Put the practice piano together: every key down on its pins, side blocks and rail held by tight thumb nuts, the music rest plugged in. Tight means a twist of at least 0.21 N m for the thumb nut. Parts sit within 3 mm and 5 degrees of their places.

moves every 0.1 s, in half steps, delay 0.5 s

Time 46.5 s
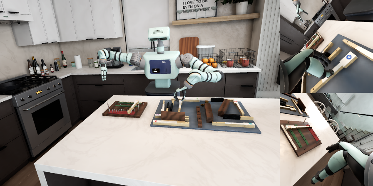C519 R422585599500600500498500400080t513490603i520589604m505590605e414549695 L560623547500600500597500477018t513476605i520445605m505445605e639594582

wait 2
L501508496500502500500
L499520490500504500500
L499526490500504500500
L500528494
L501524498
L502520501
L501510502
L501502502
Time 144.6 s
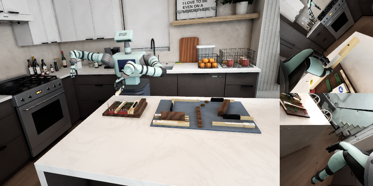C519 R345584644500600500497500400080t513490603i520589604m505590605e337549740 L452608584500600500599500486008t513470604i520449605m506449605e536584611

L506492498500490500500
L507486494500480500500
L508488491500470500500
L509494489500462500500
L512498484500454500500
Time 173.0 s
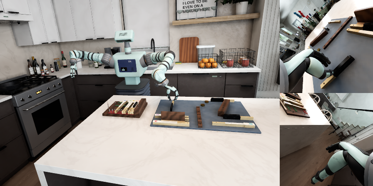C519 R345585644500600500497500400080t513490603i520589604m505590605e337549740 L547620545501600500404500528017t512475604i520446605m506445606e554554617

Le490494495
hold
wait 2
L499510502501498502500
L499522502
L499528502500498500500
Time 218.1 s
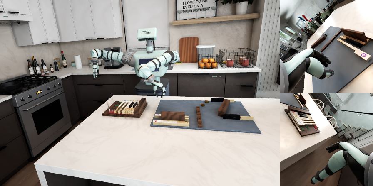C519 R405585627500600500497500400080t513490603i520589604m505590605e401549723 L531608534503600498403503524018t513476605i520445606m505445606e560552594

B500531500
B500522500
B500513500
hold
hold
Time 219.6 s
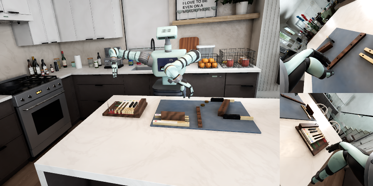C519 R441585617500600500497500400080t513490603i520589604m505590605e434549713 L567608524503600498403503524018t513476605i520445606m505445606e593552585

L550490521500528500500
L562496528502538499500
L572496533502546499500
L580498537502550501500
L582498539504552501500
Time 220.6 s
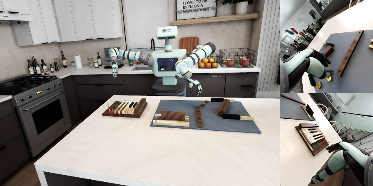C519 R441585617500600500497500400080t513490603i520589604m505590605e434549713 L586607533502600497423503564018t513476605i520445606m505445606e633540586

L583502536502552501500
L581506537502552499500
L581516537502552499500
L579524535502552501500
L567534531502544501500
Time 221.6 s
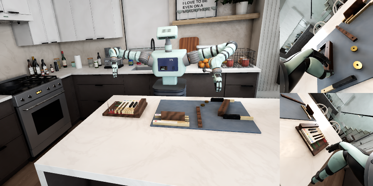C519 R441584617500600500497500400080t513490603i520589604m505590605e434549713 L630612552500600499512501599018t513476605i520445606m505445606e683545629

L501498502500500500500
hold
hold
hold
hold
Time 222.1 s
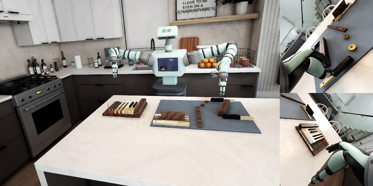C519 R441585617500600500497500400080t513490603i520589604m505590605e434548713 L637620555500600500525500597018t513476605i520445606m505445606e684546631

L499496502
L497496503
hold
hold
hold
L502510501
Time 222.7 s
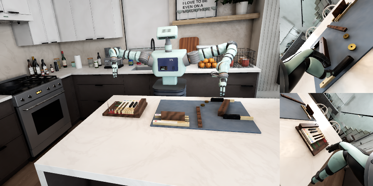C519 R441585617500600500497500400080t513490603i520589604m505590605e434548713 L637620555500600500525500597018t513476605i520445606m505445606e684546631

L505522503500502500500
L505526503
L503526503
L501524502
L501518502498500501500
L501510504
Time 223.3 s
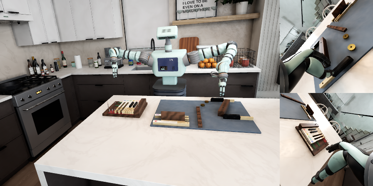C519 R441585617500600500497500400080t513490603i520589604m505590605e434549713 L637622555500600500525500597018t513476605i520445606m505445606e684546630

hold
hold
hold
Lt500494500i500506500m500506500
hold
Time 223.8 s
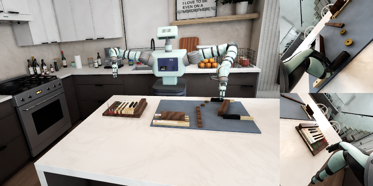C519 R441585617500600500497500400080t513490603i520589604m505590605e434549713 L637629555500600500526500597018t513476605i520445606m505445606e683548627

Lt500494500i500507500m500506500
Lt500495499i500507499m500507499
Lt500497499i500503499m500503499
Lt501492497i499504498m500504497
Lt501488496i499504498m500504497
Lt501487496
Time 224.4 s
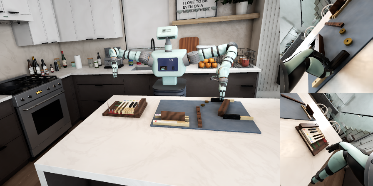C519 R441585617500600500497500400080t513490603i520589604m505590605e434549713 L637629555500600500526500597010t513472605i520450606m505450606e683548627

Li499505498m500505498
hold
Lm499505498
hold
hold
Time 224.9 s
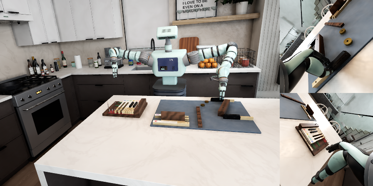C519 R441585617500600500497500400080t513490603i520589604m505590605e434549713 L637629555500600500526500597007t513471604i520452605m506452605e683548628

L500486500
L500474500
L501464502
L501454502
L501444502
L501438502
L501438502
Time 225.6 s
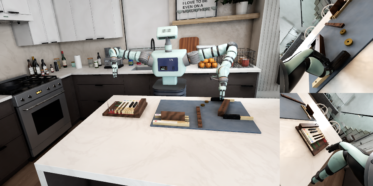C519 R441585617500600500497500400080t513490603i520589604m505590605e434549713 L637627555500600500526500597006t512470604i520452605m505452605e683547628

L501444502
L501454502
L501464502
L501478502
hold
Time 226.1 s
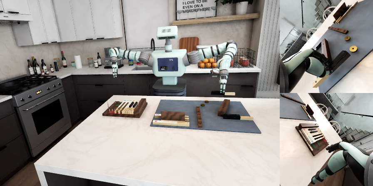C519 R441585617500600500497500400080t513490603i520589604m505590605e434549713 L637612555500600500526500597006t512470604i520452605m505452605e685545634

hold
hold
B502497500
B507487500
B514474499
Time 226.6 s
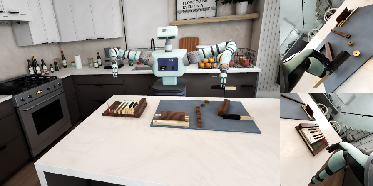C519 R441585617500600500497500400080t513490603i520589604m505590605e434548713 L637605555500600500526500597006t512470604i520452605m505452605e685544636

B521463499
B525455499
B527452499
B526453499
B523459499
B517468499
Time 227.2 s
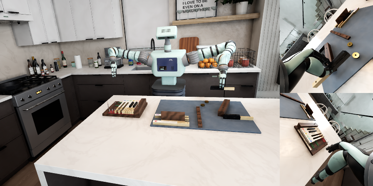C519 R435583616499600500497500400080t513490603i520589604m505590605e422549711 L630605553499600500526501597006t512470604i520452605m505452605e674544633

B510481500
hold
hold
hold
hold
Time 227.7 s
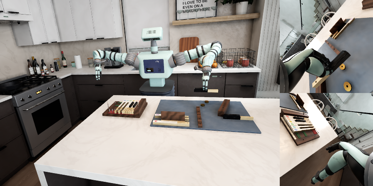C519 R404585609500600500496500400080t513490603i520589604m505590605e397549705 L599605546501600500526500596006t512470604i520452605m505452605e648544628

hold
hold
hold
hold
hold
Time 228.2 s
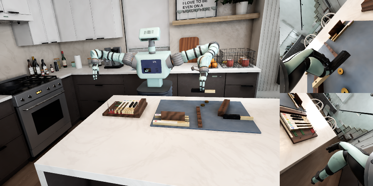C519 R403584609499600500497500400080t513490603i520589604m505590605e395549705 L599605546499600500526500597006t512470604i520452605m505452605e646544627

hold
L484492501500506500500
L465486502500512500500
L447488503500518500500
L430494502500522500500
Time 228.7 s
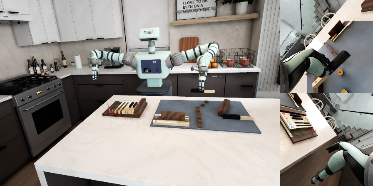C519 R402585609500600500497500400080t513490603i520589604m505590605e395549705 L597605546500600500526500596006t512470604i520452605m505452605e646544627

L413496503501528502500
L403498504501534502500
L396498501499536502500
L394498502499536502500
L393496504499536502500
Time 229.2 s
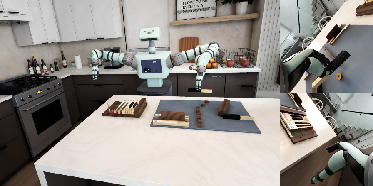C519 R402585609500600500497500400080t513490603i520589604m505590605e395548705 L589603546500600500536500593006t512470604i520452605m505452605e644544621

L393496504499536502500e449500432
L394496502499536502500e440504430
L394496502500536500500e434506432
L394496502500536500500t502489496i499506498
L394496502499534502500
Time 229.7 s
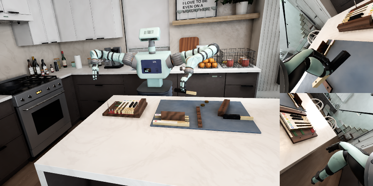C519 R402585609500600500497500400080t513490603i520589604m505590605e395549705 L561604546499600500564500577006t512470604i520452605m505451605e635546603

L397498503499534502500
L397498503499536502500
L394496502499536502500
L396496501499536502500
L396498501499536502500
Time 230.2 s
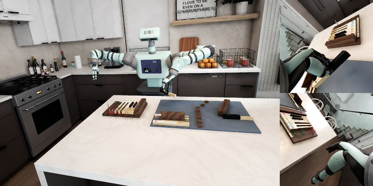C519 R402585609500600500497500400080t513490603i520589604m505590605e395549705 L531603546499600501586500551006t513470604i520452605m505451605e616548585

L396498501497536503500
L396500501497534503500
L398504501499534502500e386530496
L402514500499534502500e379532506
L408524500497530503500
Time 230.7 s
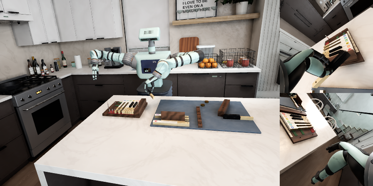C519 R402585609500600500497500400080t513490603i520589604m505590605e395549705 L502603547499600501598501519006t513470604i520452605m505452605e591555573

L427534501497524503500
L450540500499518502500
L473538502499510502500
L492532500
L502516499498500501500
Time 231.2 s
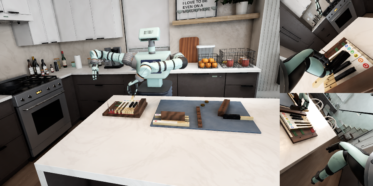C519 R402585609500600500497500400080t513490603i520589604m505590605e395549705 L473606547498600502599502485006t513470604i520452605m505452605e559564573

hold
L502498501
hold
hold
hold
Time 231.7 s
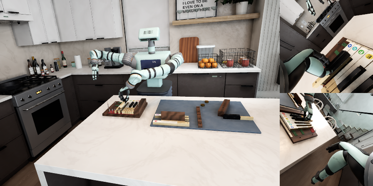C519 R402585609500600500497500400080t513490603i520589604m505590605e395549705 L462616547497600501596504473006t513470604i520452605m505452605e547571577

hold
hold
L507496502
L507496504
hold
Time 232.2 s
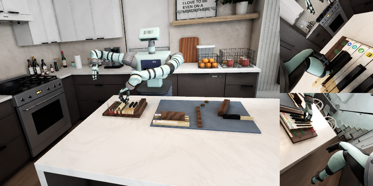C519 R402585609500600500497500400080t513490603i520589604m505590605e395549705 L462616547497600501596504474006t513470604i520452605m505452605e546571578

hold
hold
L500502500
L498508499499500502500
L498506501
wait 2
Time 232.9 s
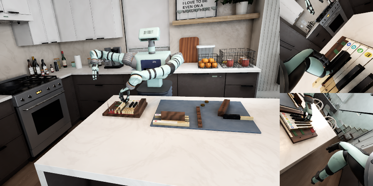C519 R402585609500600500497500400080t513490603i520589604m505590605e395549705 L463616547497600501596504474006t513470604i520452605m505452605e547571577

hold
hold
L502496501500498500500
L502498499
L502502501
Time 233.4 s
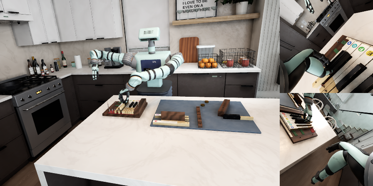C519 R402585609500600500497500400080t513490603i520589604m505590605e395549705 L462618546496600501596504474006t513470604i520452605m505452605e546572578

L503504503498500501500
L503504503
L502504501
hold
hold
L505496503
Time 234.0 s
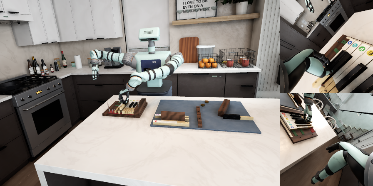C519 R402585609500600500497500400080t513490603i520589604m505590605e395549705 L461619546496600500597504474006t513470604i520452605m505452605e546572578

hold
hold
hold
L502494499508500500500
L501494498514500498500
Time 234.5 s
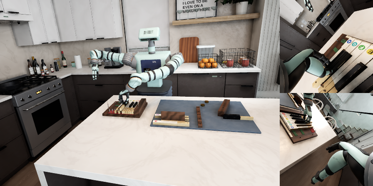C519 R402585609500600500497500400080t513490603i520589604m505590605e395549705 L461620546496600500597504474006t513470604i520452605m505452605e546573578

L502498501
L503504503502500499500
L505508503498500501500
L506506505496500501500
L506506505496500501500
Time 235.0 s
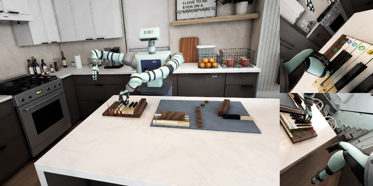C519 R402585609500600500497500400080t513490603i520589604m505590605e395549705 L461620546496600506597505475006t513470604i520452605m505451605e542573580

L504506505494500502500
L504506505494500502500
L504504505494500502500
L505500503
hold
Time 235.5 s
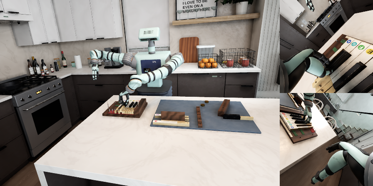C519 R402585609500600500497500400080t513490603i520589604m505590605e395549705 L462622546496600505597505474006t513470604i520452605m505451605e543574580

hold
hold
hold
L503500503
L503502503
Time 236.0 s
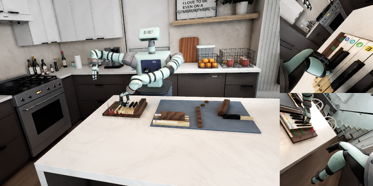C519 R402585609500600500497500400080t513490603i520589604m505590605e395549705 L462624546495600501597505474006t513470604i520452605m505451605e546575578

hold
hold
Lt500495498i499503499m500502499
Lt501500500i500501500m500501500
Lt500501500i500499500m500499500
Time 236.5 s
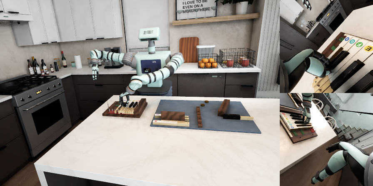C519 R402585609500600500497500400080t513490603i520589604m505590605e395549705 L462624546495600501597505474006t513470604i520452605m505451605e545576578

Lt500502500i500498500m500498500
Lt500503500i500498499m500498499
Lt500504500i500497499m500497499
Lt500505501i500497500m500497500
Lt500506500
Lt500506501
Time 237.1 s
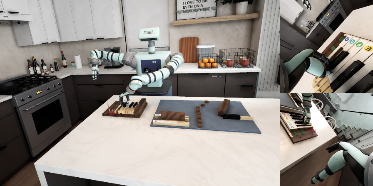C519 R402585609500600500497500400080t513490603i520589604m505590605e395549705 L461624546495600501596505474008t513471604i520450606m505450606e545576579

hold
Lt501505501
hold
hold
L502482501
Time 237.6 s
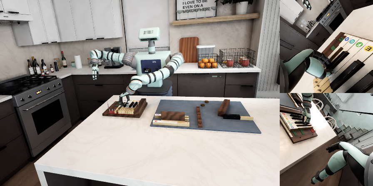C519 R402585609500600500497500400080t513490603i520589604m505590605e395549705 L462624546495600501597505474015t513474604i520447605m505446605e545576579

L502462501t500503501
L503446503t500499500i500499500m500499500
L506440505t499497500e503464495
L505442503
L503452503
L502472501
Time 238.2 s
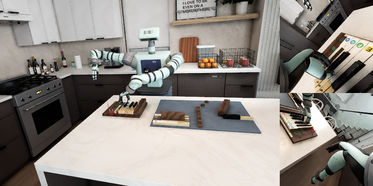C519 R402585609500600500497500400080t513490603i520589604m505590605e395549705 L461621546495600501597505474020t513479604i520446605m505446605e546574578

hold
hold
hold
B500503500
B500513500
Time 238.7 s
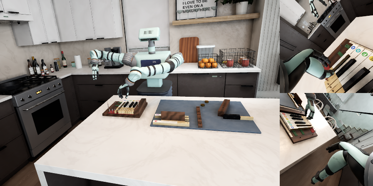C519 R402585609500600500497500400080t513490603i520589604m505590605e395549705 L462608546495600501597505474018t513476604i520446605m505445606e546566577

B500527500
B500540500
B500550500
B499557500
B499560499
B500558499
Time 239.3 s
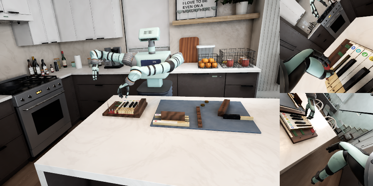C519 R404585608501600500497500400080t513490603i520589604m505590605e401549703 L464609546496600500597504474018t513476604i520446605m505445606e553566575

B500552500
B499543500
B500531500
B500517500
hold
